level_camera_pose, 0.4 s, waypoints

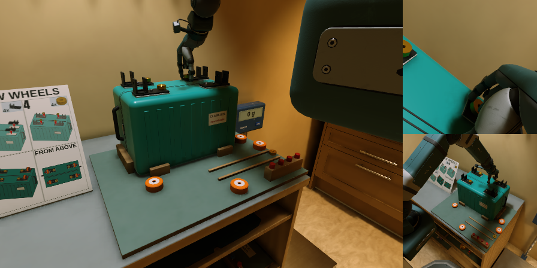R -50 133 789, 2 100 -3, -45 4 89, 44, tips 15 7 125, 15 87 125, 6 44 74. Base. Camera 399, 0 41 91, 100 -1 0
R487533447502600497455504589044t500500500i500500500m500500500 B500500500

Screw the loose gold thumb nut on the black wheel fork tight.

R493533451502600497459504591043i499500500m500500499
